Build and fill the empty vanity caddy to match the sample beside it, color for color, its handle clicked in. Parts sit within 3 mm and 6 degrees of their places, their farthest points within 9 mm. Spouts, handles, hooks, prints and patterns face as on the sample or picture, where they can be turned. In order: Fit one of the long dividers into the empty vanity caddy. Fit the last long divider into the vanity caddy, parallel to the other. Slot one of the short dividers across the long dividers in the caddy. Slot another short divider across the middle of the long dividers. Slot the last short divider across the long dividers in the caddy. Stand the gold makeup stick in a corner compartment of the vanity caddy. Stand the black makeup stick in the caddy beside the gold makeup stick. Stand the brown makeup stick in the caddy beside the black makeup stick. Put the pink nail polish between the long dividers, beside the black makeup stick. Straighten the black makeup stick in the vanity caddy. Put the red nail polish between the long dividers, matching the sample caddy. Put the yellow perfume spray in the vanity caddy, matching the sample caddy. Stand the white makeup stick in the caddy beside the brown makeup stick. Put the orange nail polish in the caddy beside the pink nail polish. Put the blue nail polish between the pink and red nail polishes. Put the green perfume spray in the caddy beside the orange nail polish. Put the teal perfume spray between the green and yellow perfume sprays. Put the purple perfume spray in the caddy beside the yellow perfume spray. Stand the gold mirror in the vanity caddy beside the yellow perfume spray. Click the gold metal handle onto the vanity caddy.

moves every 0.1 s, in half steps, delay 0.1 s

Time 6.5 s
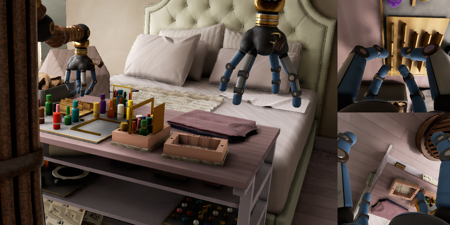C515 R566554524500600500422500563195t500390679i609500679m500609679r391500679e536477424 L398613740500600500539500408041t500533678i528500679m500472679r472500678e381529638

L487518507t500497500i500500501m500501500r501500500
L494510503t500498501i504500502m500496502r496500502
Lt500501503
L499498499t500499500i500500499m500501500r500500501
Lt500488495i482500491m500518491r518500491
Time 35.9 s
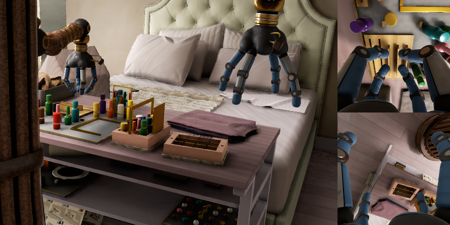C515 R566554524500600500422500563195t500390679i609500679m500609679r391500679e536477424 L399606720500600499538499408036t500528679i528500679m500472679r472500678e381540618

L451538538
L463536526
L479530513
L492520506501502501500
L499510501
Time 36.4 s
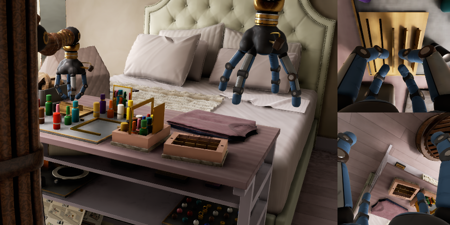C515 R566554524500600500422500563195t500390679i609500679m500609679r391500679e536477424 L391615726500600499537499407036t500528679i528500679m500472679r472500678e380538623

hold
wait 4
L497500500
hold
L499500501
hold
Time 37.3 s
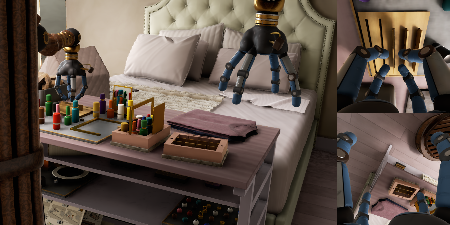C515 R566554524500600500422500563195t500390679i609500679m500609679r391500679e536477424 L391616727500600500537500407036t500528679i528500679m500472679r472500678e380538623

L499500499
hold
L499508499t500495500i495500500m500505500r504500500
L497520500
L496528499t500495500i495500500m500505500r504500500
L497528497t500495500i495500500m500505500r504500500
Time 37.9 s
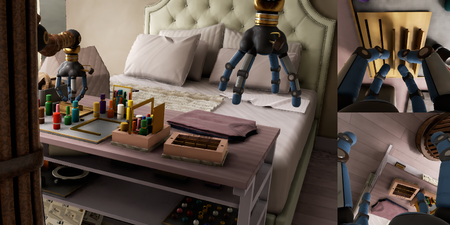C515 R566554524500600500422500563195t500390679i609500679m500609679r391500679e536477424 L391619727500600500537500407029t500524679i524500679m500476679r475500679e380537624

L499520499t500495500i495500500m500505500r504500500
L499512499t500495500i495500500m500505500r504500500
Lt500495500i495500500m500506500r505500500
L497502497t500495500i495500500m500506500r505500500
Lt500495500i494500500m500506500r505500500
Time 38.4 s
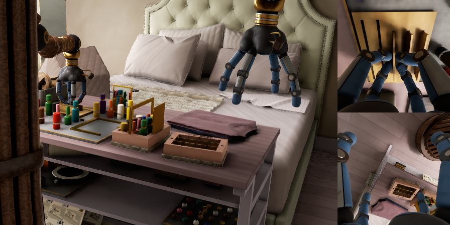C515 R566554524500600500422500563195t500390679i609500679m500609679r391500679e536477424 L391623726500600500537500407015t500517679i518500679m500483679r480500679e380537624

Lt500495500i494500500m500506500r505500500
Lt500500499i496500499m500501499r505500500
L497500500t500501499i499501499r505500500
Lt500498499i496501498m499504498r501500499
Lt500486493i480501489m499521489r516499490
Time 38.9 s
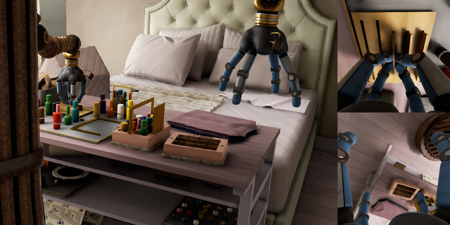C515 R566554524500600500422500563195t500390679i609500679m500609679r391500679e536477424 L391623726500600500537500407010t500515679i515499680m501485679r486501680e380537624

L497496500t500474485i465501476m499536476r531499477
L499486499t500468477i456501463m499544463r541499466
L499472499t500470478m499543464r538498468
L500456497i458502464r537498469
L504444493500502500500r536498470
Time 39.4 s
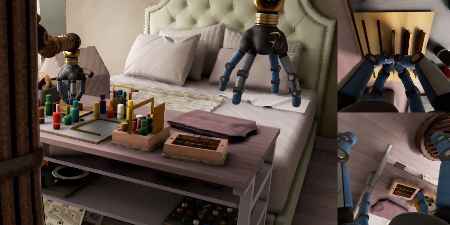C515 R566554524500600500422500563195t500390679i609500679m500609679r391500679e536477424 L391619726500600500537500407003t500511678i511498678m501489679r490501677e380538623

L523438480500508500500
L544440465500512500500
L568446446500518500500
L586448433499522499500
L595454425497526500500
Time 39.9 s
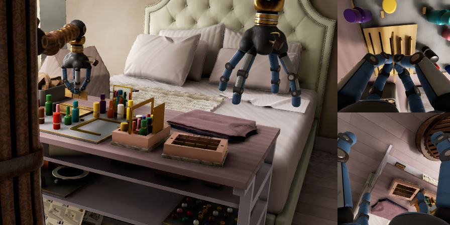C515 R566554524500600500422500563195t500390679i609500679m500609679r391500679e536477424 L403603717500600501526501403003t500511678i511498678m501489679r490501677e382542613

L596458423497526500500i458503464r536497470
L599464423499526499500
L599466423499526499500
L597468422497528500500
L599472421497528500500
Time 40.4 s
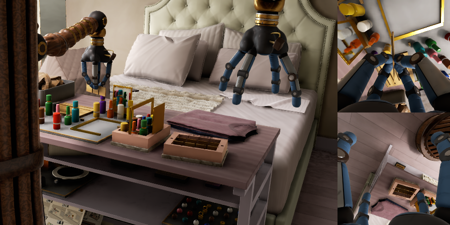C515 R566554524500600500422500563195t500390679i609500679m500609679r391500679e536477424 L430592696500600501502501400003t500511678i511498678m501489679r490501677e385544604

L600474422499526499500i458504464r536496470
L600472422499526499500
L600474422499528499500
L600476422499528499500
L599478421499528499500
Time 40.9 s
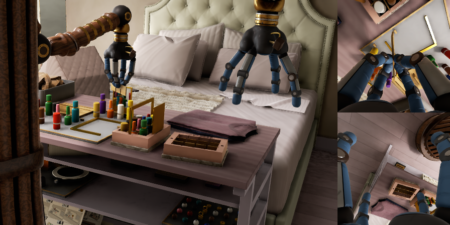C515 R566554524500600500422500563195t500390679i609500679m500609679r391500679e536477424 L458585675500600501476501403003t500511678i511498678m501489679r490501677e391544601

L599480421499526499500
L599482421499526499500t501471479i458505464m500542464r535495471
L602480421499528499500
L600482422499528499500
L600484422499526499500
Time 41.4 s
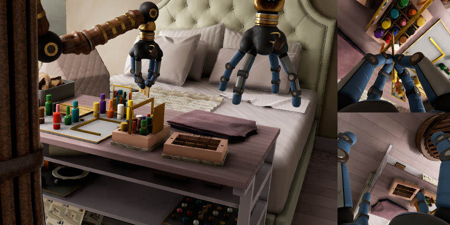C515 R566554524500600500422500563195t500390679i609500679m500609679r391500679e536477424 L487580653500600501452500413002t500511678i511498679m501489679r490501677e403541602

L599486421499526499500
L599488421499528499500
L599492421499528499500
L599494421500528497500
L600496422500528497500t501471479i458506464r535494471
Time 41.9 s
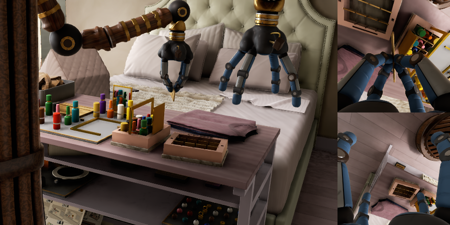C515 R566554524500600500422500563195t500390679i609500679m500609679r391500679e536477424 L515577631499600500431499428002t500511678i511498679m501489679r490501677e420533603

L597500422499526499500t501471479
L589506430499524496500t501471479
L578514439499522496500t501471479m499543464
L559524452500516497500t501471479
L542534466500512497500t501471479
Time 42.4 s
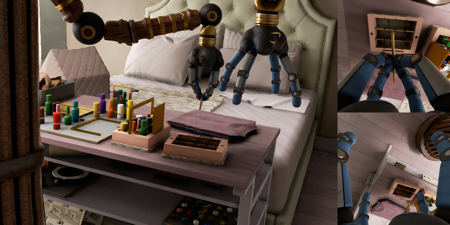C515 R566554524500600500422500563195t500390679i609500679m500609679r391500679e536477424 L540580612499600501416499445002t500511678i511498679m501489679r490501677e438521600

L521554482t502471478r535493471
L506570494499502496500t502471478
L496582501t502471478i457506463
L494586503t502471478
L494574503t502471478i457507463
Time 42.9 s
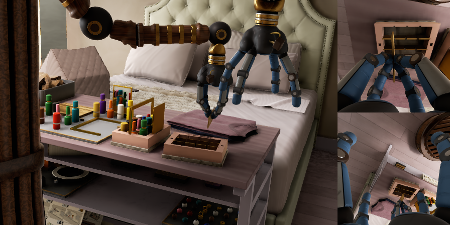C515 R566554524500600500422500563195t500390679i609500679m500609679r391500679e536477424 L545598608499600500414500449002t500511678i511498679m501489679r490501677e441520597

L494558503t502471478
L494540503t502471479r535493472
L496526501t502471479
Lt502471479
Lt502471479
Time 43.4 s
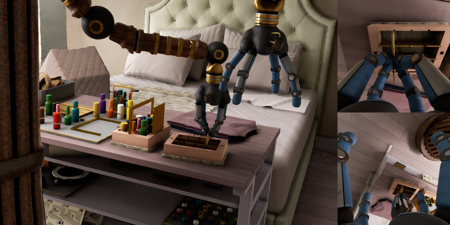C515 R566554524500600500422500563195t500390679i609500679m500609679r391500679e536477424 L545611608500600500414500449002t500511678i511498679m501489679r490501677e442519597

L496498501500500500500t502471478r534492472
Lt502471478
Lt502471478
Lt502471478
Lt502471478m499543463
L496496499t502471478
Lt502471478
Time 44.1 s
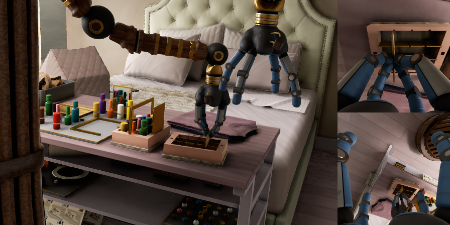C515 R566554524500600500422500563195t500390679i609500679m500609679r391500679e536477424 L545611609500600500414500449002t500511678i511498679m501489679r490501677e442519597

L496496499t502471478i457508462
Lt502471478
Lt502471478
Lt502471478r534491472
L496500499500502497500t502471478
L494502497500504494500t502471478r534491473
L493504496500506494500t503471478
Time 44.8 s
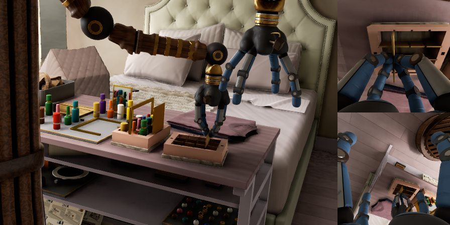C515 R566554524500600500422500563195t500390679i609500679m500609679r391500679e536477424 L544611608502600500413502450002t500511678i511499679m501489679r490501677e440521597

L494504497501504496500t503471478
L496508499t503471478
L497510500t503471478
L497508500t503471478i457509462
Lt503471478
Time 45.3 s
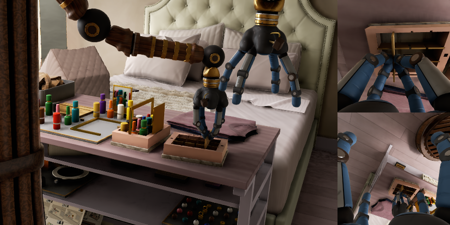C515 R566554524500600500422500563195t500390679i609500679m500609679r391500679e536477424 L544613608503600501412503452002t500510678i511499678m501489679r489501677e440521596

Lt503471478r533490473
Lt503471478
Lt503471478
L497504500t503471479
L497516500t503471479
L496522499t503471479
L496522499t503471479r533490474
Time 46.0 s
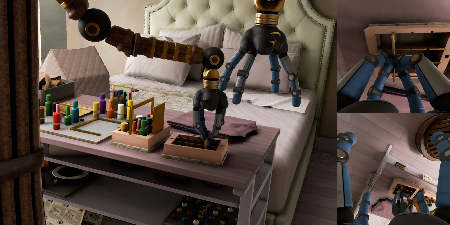C515 R566554524500600500422500563195t500390679i609500679m500609679r391500679e536477424 L544616608503600500412503452002t500510678i511499678m501489679r490501677e440521596

L497516500t503471479
Lt503471479
Lt503471479
Lt503471478
Lt503471478
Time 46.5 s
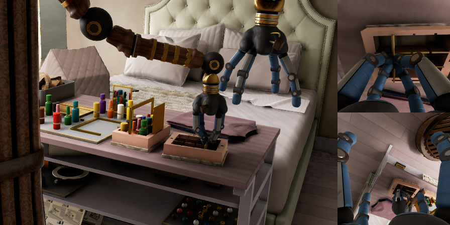C515 R566554524500600500422500563195t500390679i609500679m500609679r391500679e536477424 L544618608503600501412503452002t500510678i511499679m501489679r489501677e441520596

Lt502485491i475504484m499524484r518496489
Lt500500501i499500500m500501500r501500500
L497498500t500501500i501500500m500499500r499500500
L497496500t500501499i501500499m500499499r499499499
Lt500501499i501501499m500499499r498499499
L497494500t500502499i501501499m500499499r498499499
L496488499t500509499i509501499m499491499r490499500
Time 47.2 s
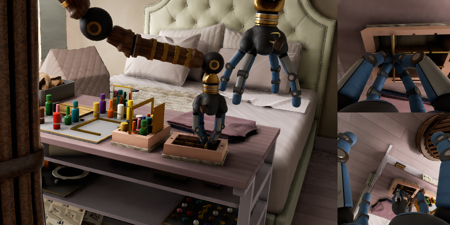C515 R566554524500600500422500563195t500390679i609500679m500609679r391500679e536477424 L544618608503600501412503452009t500514679i515498679m502485679r486501677e441520596

L496482499t500516500i515502499m498485499r482499501
L497478500t500513501m498487500r485499502
L493476501500498500500t500507501i508501501m499492501r493500502
L486478503500498503500t500501500i502500501m500498501
L479486507499496504500t500499500
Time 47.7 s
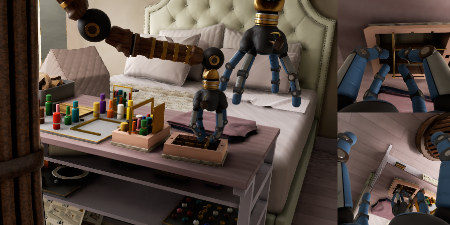C515 R566554524500600500422500563195t500390679i609500679m500609679r391500679e536477424 L544613608503600501413503451037t500529679i529500679m500472679r471500679e439522596

L477496509499496504500
L483504506499498504500
L490510501
L494514500
L497518500
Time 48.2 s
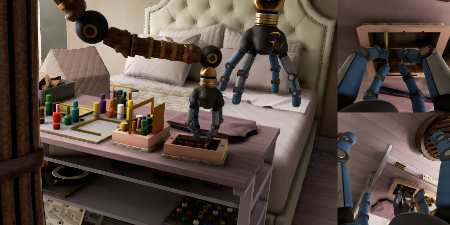C515 R566554524500600500422500563195t500390679i609500679m500609679r391500679e536477424 L540614609500600500414500449036t500528679i528500679m500473679r472500679e438523597

L497520500
L494518500
L494512500
L494508500
Lm500498500
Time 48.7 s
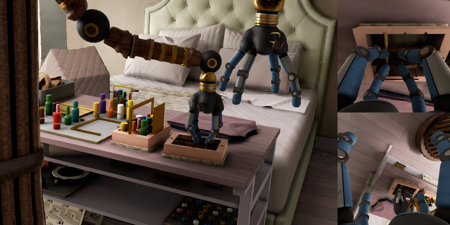C515 R566554524500600500422500563195t500390679i609500679m500609679r391500679e536477424 L540617610500600500414500449035t500527679i528500679m500473678r472500679e439522597

hold
Lm500498500
Lt500501500m500500501
L494500500
L494488500
L496464499
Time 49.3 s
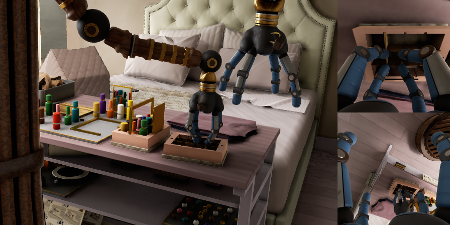C515 R566554524500600500422500563195t500390679i609500679m500609679r391500679e536477424 L540617610500600500414500449037t500528679i528500679m500472679r472500679e438522597

L497434500
L496416499e496500513
L496414499
L490422504501498501500
L482436513501494501500
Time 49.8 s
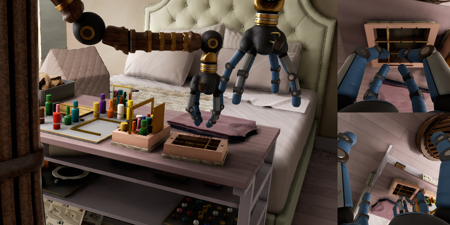C515 R566554524500600500422500563195t500390679i609500679m500609679r391500679e536477424 L539597610501600500414501449037t500528679i528500679m500472679r472500679e434525599

L459450527499490501500
L431460547499482501500
L408470564499476501500
L396480574500474500500
L390490577501472501500
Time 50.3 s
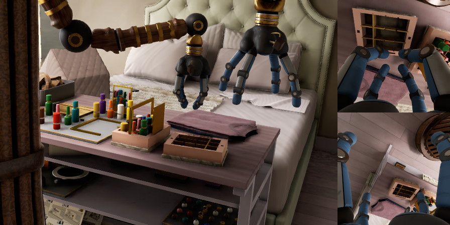C515 R566554524500600500422500563195t500390679i609500679m500609679r391500679e536477424 L521587623502600500424501435037t500528679i528500679m500472679r472500679e419534601

L390496577500470503500
L390498577500470503500
L388502578500470503500
L388506578500470503500
L388508578500472503500
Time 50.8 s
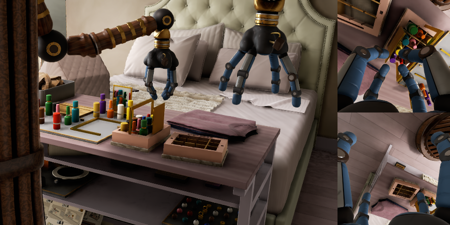C515 R566554524500600500422500563195t500390679i609500679m500609679r391500679e536477424 L491586644501600500445500416037t500528679i528500679m500472679r472500679e400542598

L387508580501472501500
L387510580501470501500
L388512578500470503500
L390514577500472503500
L390516577501472501500
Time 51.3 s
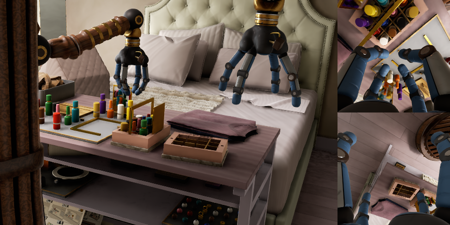C515 R566554524500600500422500563195t500390679i609500679m500609679r391500679e536477424 L461589666501600499469500405037t500528679i528500679m500472679r472500679e388546596

L390516577501470501500
L390518577501470501500
L391520575501472501500
L391520575501472501500
L393522577501472501500
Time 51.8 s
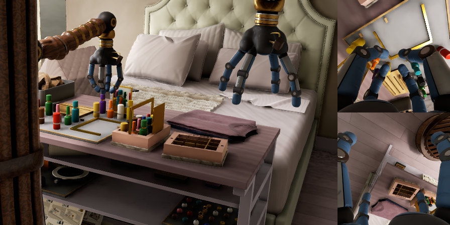C515 R566554524500600500422500563195t500390679i609500679m500609679r391500679e536477424 L432595686500600500497500400037t500528679i528500679m500472679r472500679e382546598

L394526575501472501500
L393528574501472501500
L396532574501472501500
L398534571501472501500
L408538564503476500500
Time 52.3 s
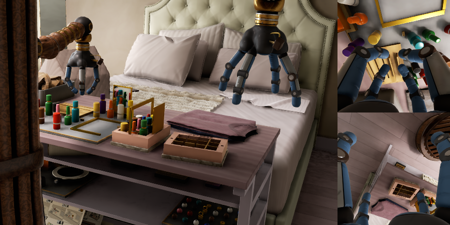C515 R566554524500600500422500563195t500390679i609500679m500609679r391500679e536477424 L403603707500600499523499403037t500528679i528500679m500472679r472500679e380544606

L421538557503480500500
L436538544501484501500
L453538533501488501500
L472534520503492500500
L487526510
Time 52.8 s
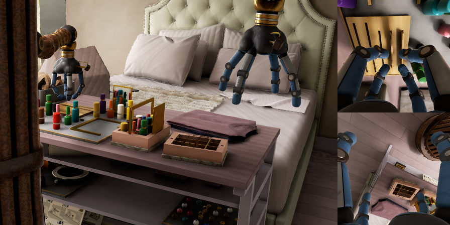C515 R566554524500600500422500563195t500390679i609500679m500609679r391500679e536477424 L388614718500600499537499407037t500528679i528500679m500472679r472500679e379542614

L493516501
L496506499
hold
hold
hold
L499500501
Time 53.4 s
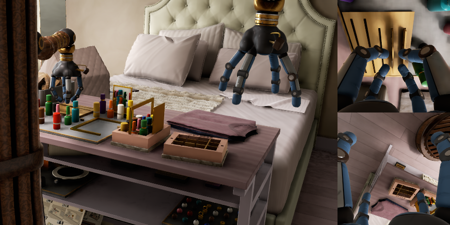C515 R566554524500600500422500563195t500390679i609500679m500609679r391500679e536477424 L387616718500600500537500407037t500528679i528500679m500472679r472500679e378542614

L499502501
L500502500
hold
hold
hold
L497512500t500495500i495500500m500506499r505500500
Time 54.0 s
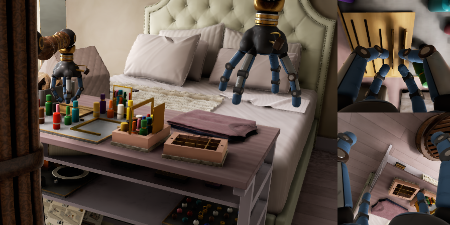C515 R566554524500600500422500563195t500390679i609500679m500609679r391500679e536477424 L388616718500600500537500407037t500528679i528500679m500472679r472500679e379542614

L496526501499498501500
L497528500i495500500m500506500r505500500
L499524501t500495500i494500500m500505500r505500500
L499516501i495500500m500505500r505500500
L499508501t500495500i494500500m500506500r505500500
